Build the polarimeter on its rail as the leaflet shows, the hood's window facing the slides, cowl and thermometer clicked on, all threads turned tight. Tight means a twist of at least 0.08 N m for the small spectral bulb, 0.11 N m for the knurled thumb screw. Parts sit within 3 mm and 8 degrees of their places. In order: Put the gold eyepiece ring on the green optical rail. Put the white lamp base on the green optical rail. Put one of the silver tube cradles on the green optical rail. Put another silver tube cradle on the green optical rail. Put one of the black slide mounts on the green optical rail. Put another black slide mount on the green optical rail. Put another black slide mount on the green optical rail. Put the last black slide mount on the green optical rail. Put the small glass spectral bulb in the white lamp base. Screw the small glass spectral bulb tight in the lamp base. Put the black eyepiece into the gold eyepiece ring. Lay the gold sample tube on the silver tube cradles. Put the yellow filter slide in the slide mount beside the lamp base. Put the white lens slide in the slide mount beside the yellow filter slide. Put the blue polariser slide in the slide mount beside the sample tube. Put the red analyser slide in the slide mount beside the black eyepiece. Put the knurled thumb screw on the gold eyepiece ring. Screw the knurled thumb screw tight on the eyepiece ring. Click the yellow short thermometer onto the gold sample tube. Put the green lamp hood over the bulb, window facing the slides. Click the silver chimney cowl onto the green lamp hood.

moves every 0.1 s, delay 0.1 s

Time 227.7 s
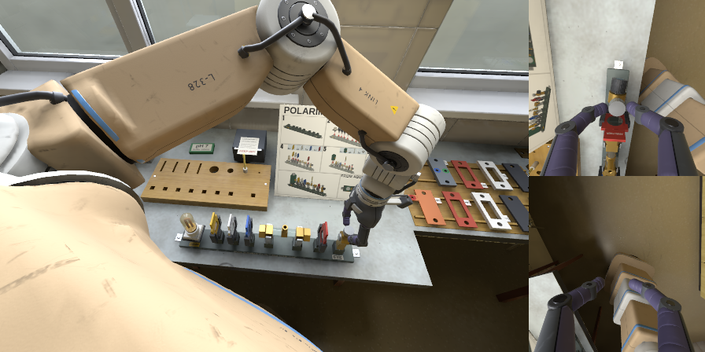C550 R603612223499600499461499408035t500474646i500525647e622522178 L550630311500600500525500403027t500522645i500479646e504530320 E541550

L498499499500444501500t500502500
L499499499500444500500i500498501
L498499499500444500500
L498499500500443501500
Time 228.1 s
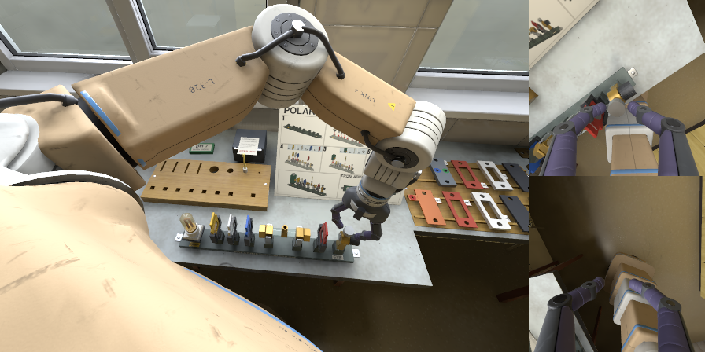C550 R603612223499600499461499408035t500474646i500525647e622522178 L550630310500600499592500461032t500524645i500476647e503536322 E541550

L498499500500443501500t500501501e500510500
L498499499501443501500e502503498
L498499499501444500500
L498498499500444500500e501501499
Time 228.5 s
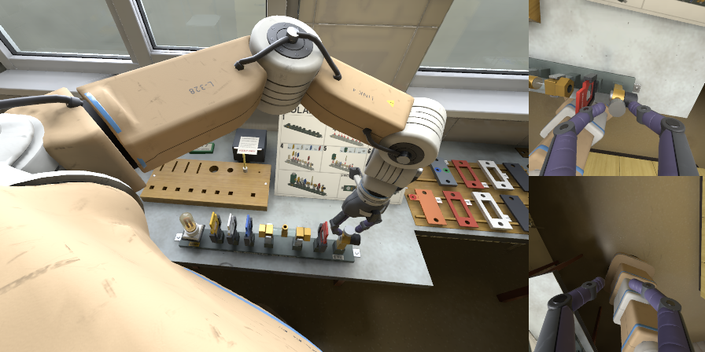C550 R603611222499600499461499408035t500474646i500525647e622522178 L550629310500600499591500541033t500525646i500476647e502537323 E541550

L498498500500443500500e501497499
L499499500500442501500
L498500499500443501500e502502498
L499498500500444500500e501497499
